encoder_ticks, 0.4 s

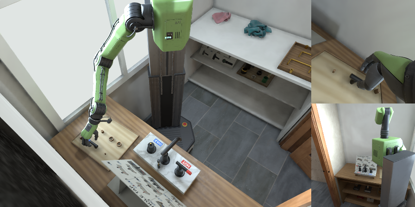R joints -15 38 83 -43 63, 374 -496 81, 3 -7 -100, 71 -70 7, 33, tips 15 23 124, 24 71 125, 7 71 125, -10 40 66. Torso joints 932. Camera 979 -144 1160, -61 3 -79, 9 99 -3
1873,2484,2993,1555,2761,33,15,23,124,24,71,125,7,71,125,-10,40,66,932

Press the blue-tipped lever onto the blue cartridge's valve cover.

1903,2457,2927,1599,2727,33,16,23,124,23,71,126,7,71,125,-10,40,65,932
